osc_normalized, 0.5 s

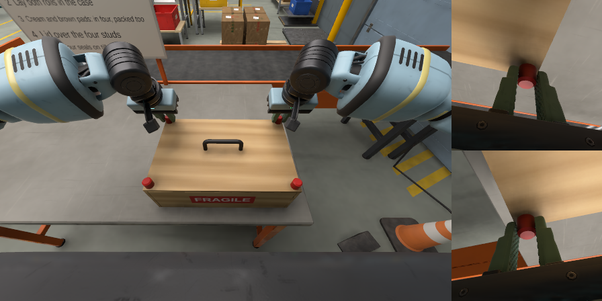R 579 -168 143, 37 -1 -93, 1 100 -1, 21. L 580 183 144, 40 -1 -92, 1 100 0, 21. Base. Head 0 53. Camera 192 0 487, 60 0 -80, 0 -100 0

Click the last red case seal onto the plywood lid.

[0.001, -0.002, -0.057, 0.000, 0.000, 0.000, 0.99, 0.000, 0.001, -0.046, 0.000, 0.000, 0.000, 1.00, 0.000, 0.000, 0.000, 0.000, 0.000]
